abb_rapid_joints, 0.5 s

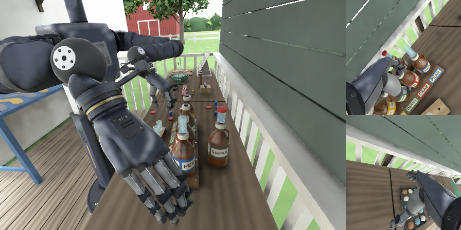R joints 91 65 -90 85 66 -62 44, 631 -440 347, 0 0 -100, 95 -30 0, 96, tips 15 -26 115, 21 120 115, 4 120 116, -13 121 113, -28 116 93. L joints 81 10 -90 110 44 -95 94, 465 -70 297, 1 0 -100, -100 6 -1, 42, tips 15 -19 124, 24 -75 126, 6 -75 125, -10 -40 66, -21 -39 60. Torso joints 783. Base. Camera 753 -597 583, -37 80 -48, 92 39 -6
T_ROB_R: MoveAbsJ [91.4,64.7,-90.4,85.4,65.8,-62.5,44.2], vmax, fine, tool0;
T_ROB_R: g_MoveTo 96.0;
T_ROB_R: Set_thumb [14.7,-25.9,115.0];
T_ROB_R: Set_index [21.2,120.1,115.0];
T_ROB_R: Set_middle [3.9,120.2,116.5];
T_ROB_R: Set_ring [-12.6,121.0,112.9];
T_ROB_R: Set_little [-28.1,116.0,93.3];
T_ROB_L: MoveAbsJ [81.3,9.8,-89.5,110.1,44.3,-95.3,94.1], vmax, fine, tool0;
T_ROB_L: g_MoveTo 41.5;
T_ROB_L: Set_thumb [14.9,-18.6,124.3];
T_ROB_L: Set_index [24.2,-74.9,125.5];
T_ROB_L: Set_middle [6.3,-75.5,125.2];
T_ROB_L: Set_ring [-9.9,-40.0,65.9];
T_ROB_L: Set_little [-21.4,-38.8,59.8];
Set_torso [782.8];
Set_base [0.0,0.0,0.0];

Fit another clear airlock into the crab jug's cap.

T_ROB_R: MoveAbsJ [91.4,64.7,-90.4,85.4,65.8,-62.5,44.3], vmax, fine, tool0;
T_ROB_R: Set_thumb [14.7,-26.1,114.9];
T_ROB_R: Set_middle [3.9,120.2,116.4];
T_ROB_R: Set_ring [-12.6,121.2,112.9];
T_ROB_R: Set_little [-28.3,117.4,92.5];
T_ROB_L: MoveAbsJ [71.2,15.4,-102.5,125.4,30.0,-98.6,107.2], vmax, fine, tool0;
T_ROB_L: g_MoveTo 41.3;
T_ROB_L: Set_thumb [15.0,-18.4,124.3];
T_ROB_L: Set_index [24.2,-75.0,125.5];
T_ROB_L: Set_middle [6.3,-75.6,125.2];
T_ROB_L: Set_little [-21.5,-38.7,59.5];
